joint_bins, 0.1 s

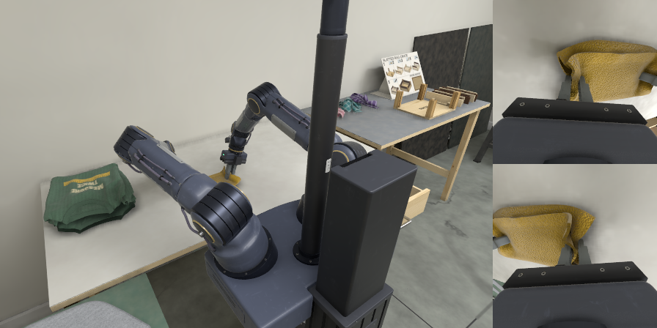R joints -16 75 -38 63 45 55 -25, 610 -122 838, 1 32 -95, -1 -95 -32, 11. L joints 10 74 25 61 -34 52 19, 614 82 839, 0 -31 -95, -1 -95 31, 13. Torso joints 591. Base. Camera -435 450 1589, 73 -47 -50, -55 -83 -3

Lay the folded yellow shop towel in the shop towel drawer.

126 127 126 128 126 131 131 13 128 126 128 129 128 129 128 18 128 128 128 128
